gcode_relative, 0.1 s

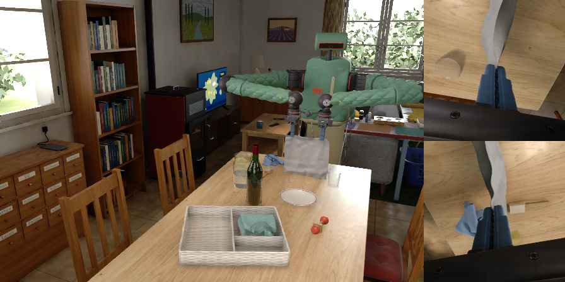R 679 -86 240, 0 0 -100, 100 -1 0, 2. L 681 80 239, 0 0 -100, -100 0 0, 2. Base. Camera 2655 320 811, -87 -40 -30, -42 91 0

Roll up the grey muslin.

T1 G91 G1 X-12.4 Y-0.3 Z-12.7 A0.0 B0.0 C0.0 S5.1
T2 G91 G1 X-12.6 Y-0.1 Z-12.2 A0.0 B0.0 C0.0 S0.0
